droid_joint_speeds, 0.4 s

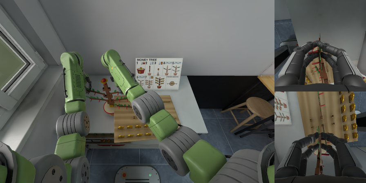R joints -33 44 35 22 117 139 -22, 577 79 286, -2 -21 -98, -100 1 2, 0, tips 19 -8 145, 18 7 145, -18 7 146, -18 -8 145. L joints 14 10 64 40 123 139 -75, 582 339 288, 7 9 -99, 99 -12 6, 0, tips 19 -2 141, 18 -9 147, -18 -10 145, -18 5 146. Torso joints 801. Base. Head 0 52. Camera 111 2 881, 61 0 -79, 0 -100 0

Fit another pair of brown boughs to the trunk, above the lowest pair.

[0.01, 0.13, -0.17, 0.00, 0.07, -0.09, 0.06, 1.00, 0.000, 0.000, 0.000, 0.000, 0.000, 0.000, 0.000, 0.000, 0.000, 0.000, 0.000, 0.000, -0.01, 0.09, -0.10, -0.03, 0.04, -0.05, 0.05, 1.00, 0.000, 0.000, 0.000, 0.000, 0.000, 0.000, 0.000, 0.000, 0.000, 0.000, 0.000, 0.000, 0.000, 0.000, 0.000, 0.000, 0.00, 0.00]
